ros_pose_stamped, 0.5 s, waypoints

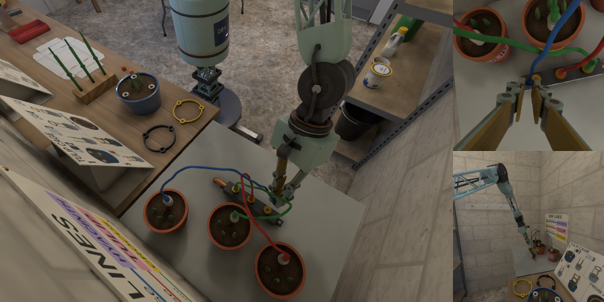R 789 -626 132, 9 -36 -93, -92 33 -22, 13. Camera 793 -880 734, -31 42 -86, 82 58 -1
pose: {position: {x: 0.7893, y: -0.6256, z: 0.1315}, orientation: {x: 0.552, y: -0.813, z: 0.177, w: 0.062}}
gripper: {position: 0.0134}

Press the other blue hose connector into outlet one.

pose: {position: {x: 0.7814, y: -0.6323, z: 0.1145}, orientation: {x: 0.630, y: -0.722, z: 0.203, w: 0.203}}
gripper: {position: 0.0004}
